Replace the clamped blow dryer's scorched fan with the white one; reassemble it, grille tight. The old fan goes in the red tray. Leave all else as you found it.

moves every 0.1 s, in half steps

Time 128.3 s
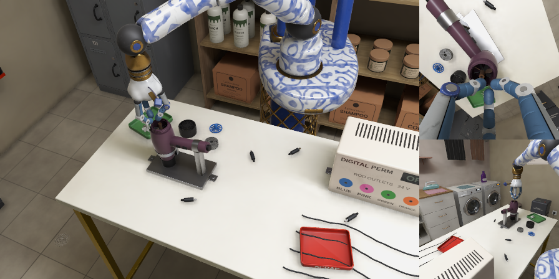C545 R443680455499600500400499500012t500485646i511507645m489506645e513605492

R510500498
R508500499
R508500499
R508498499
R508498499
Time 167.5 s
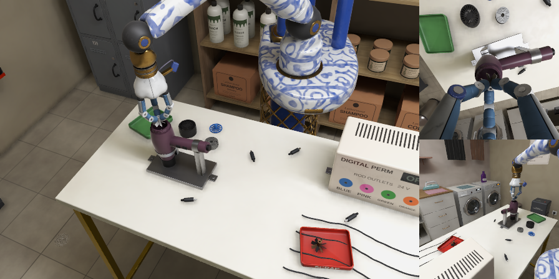C545 R447678455500600500528500404005t500492647i510506646m490506646e512601500

R499512503
R499516503
R501516502
R500514500
R500510500
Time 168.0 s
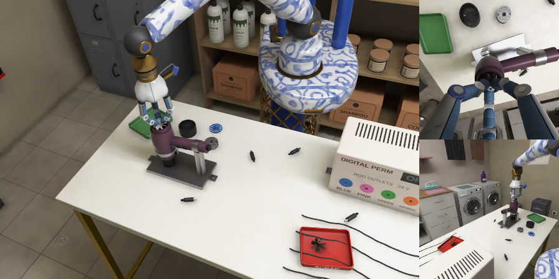C545 R446682455500600500528500404005t500492647i510506646m490506646e511601500

R500508500i491497496m508496496
hold
hold
hold
R503504497t500510494i488495493m514494492
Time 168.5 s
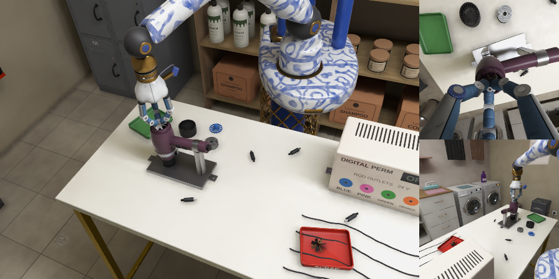C545 R446683455500600500528500404005t500491647i509506646m489506646e511601500

R505506496500504500500t500514492i484492490m518491489
R506508498500516500500
R503508497500528500500i485493491
R503510497500536500500i486494492
R503512497500538500500
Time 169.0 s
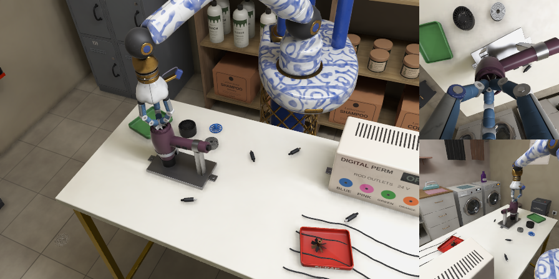C545 R447683455500600500514500401004t500492646i509504645m490506646e512601499

R503512497500538500500
R502512495502538499500i485497492m517490489
R504514494501538497500
R502516495499538498500
R502516495500540500500i484500493m516488489
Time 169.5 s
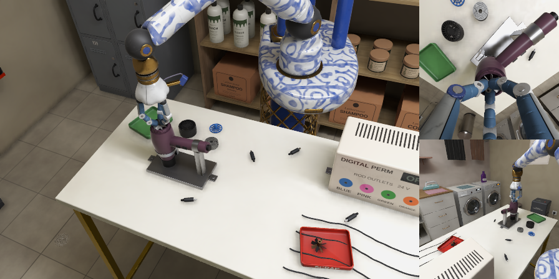C545 R447684455500600499476499403004t500491647i509501644m490507646e513602497

R504516494502536499500
R502516495502522499500t500515491i484502494m515485489
R502514495500510500500
Rt500514492i487502495m515484488
hold
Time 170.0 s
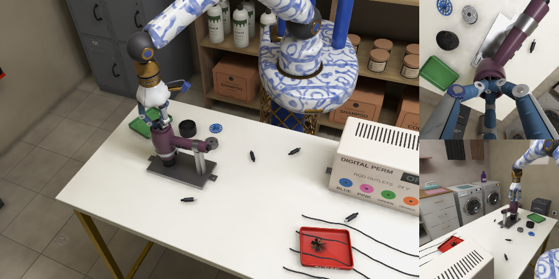C545 R447686455500600500459500409003t500492646i506503644m489509646e513602496

Rt500511495i492499497m513489492
R499500498t500504498i497500499m504495498
R499496498t500499500i501500500m500501500
R499494498i501501500m499501500
R497490499t500499499i501502499m499501499
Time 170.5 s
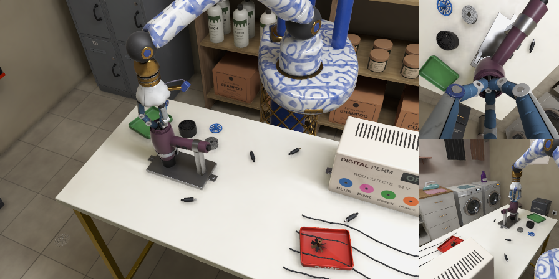C545 R447685455500600500459500409007t500490647i508503645m488510647e513602496

R498486501t500498499i501502499m498501499
R498486501t500498499i502502499
R498488501
R498492501t500497500i502502501m500499500
Ri503502503m500498501
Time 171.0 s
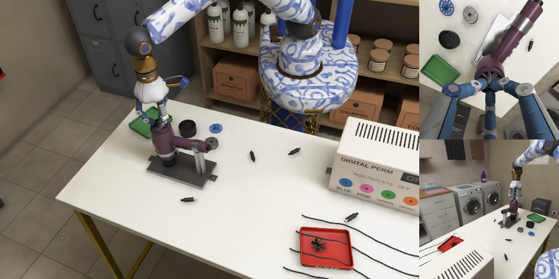C545 R446682455500600500459500409012t500486646i510505644m487510646e513601497

Rt500498501i503502503
Ri502502502m500498501
Rm500499500
Rt500503500i498499500m503497499
Rt500505500i496498500m505497499
Rt500505500m505497500
Rt500505500i496498500m504498500
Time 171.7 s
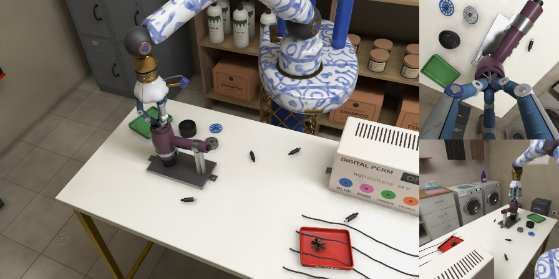C545 R446682455500600500459500409006t500489647i510506647m490506647e513601497

Rt500505500i496498500m504497500
Rt500505500i496498500m505497500
Rt500504500i496497500
Rt500504498i496497498m504497498
Rt500508495i491494494m509494494
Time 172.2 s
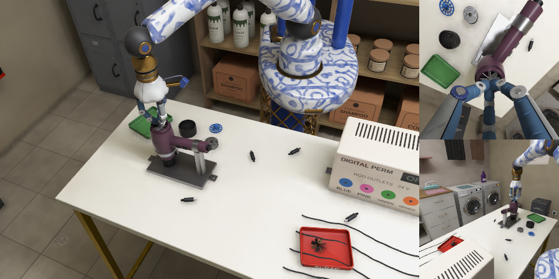C545 R446682455500600500459500409000t500493648i507504647m493504648e513601497

Rt500507497i493495496m507495496
R500500500
Rm507496496
R500504500
R500510500
R500512500t500506497i493496496m508495496
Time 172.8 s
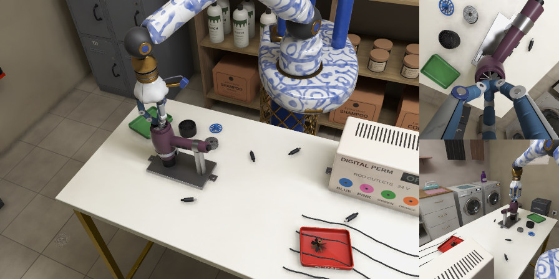C545 R446683455500600500459500409000t500494647i506503647m493504648e513602497

R502514499t500507497i492496496m509495495
R502516499t500507496i492496495
R502520499
R502524499
R504528499i492495496m510494495
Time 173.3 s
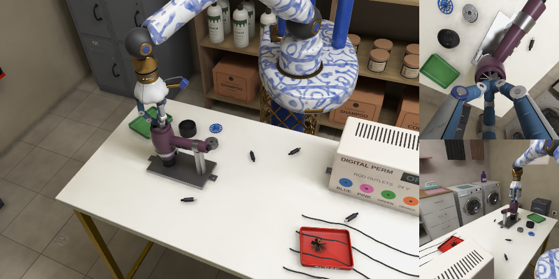C545 R446683455499600499459499409000t500495647i505503646m493504647e513602497

R504530499m509494495
R504532499
R504534499
Rt500507497i491495495m510494495
Rt500508496i490494494m511493494
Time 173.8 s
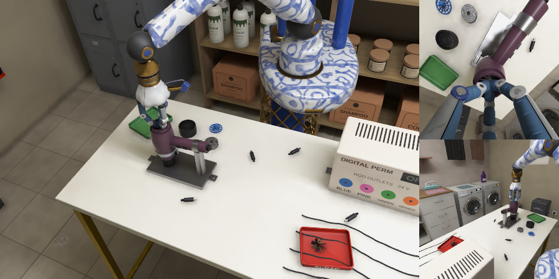C545 R447686455499600499459499409000t500495647i506503647m493505647e513602496

Rt500509495i489493493m512492493
R498516501t500510495i488493493m513492493
R498508501
R498500501
R498490501
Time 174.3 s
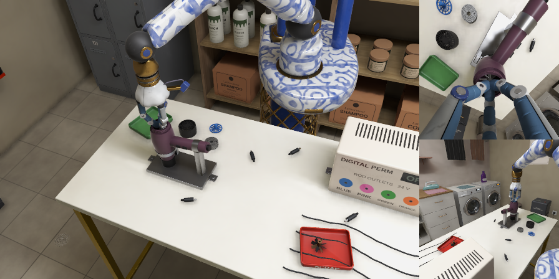C545 R446685455500600500459499409000t500494647i506504647m494504647e513602496

R500478500m512492492
R500460500t500505496i493495494m507495494
R500450500t500494499i503501498m497501498
R500454500t500488499i509505499m490505499
R500466500t500488500i510506500m490505500
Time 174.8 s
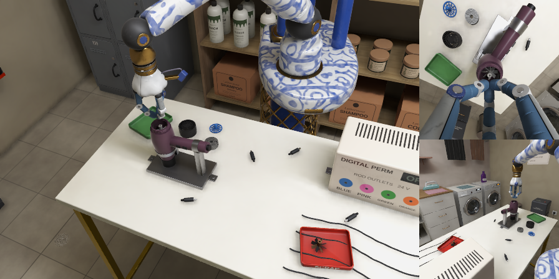C545 R446676455500600500459499409004t500489646i509505645m491505646e514600497

R500482500i508505501
hold
hold
hold
R507500508500496500500
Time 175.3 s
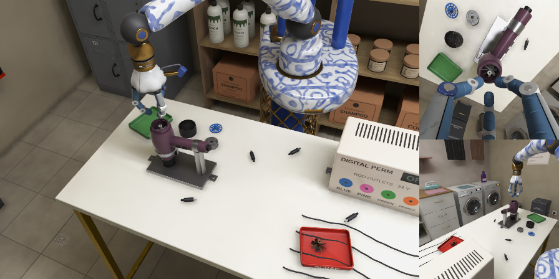C545 R446673455500600500459500409022t500481646i516509646m483509646e514600498

R517498517500492500500
R533494532500486500500
R549494546500480500500
R563492560500476500500
R571492570502472499500
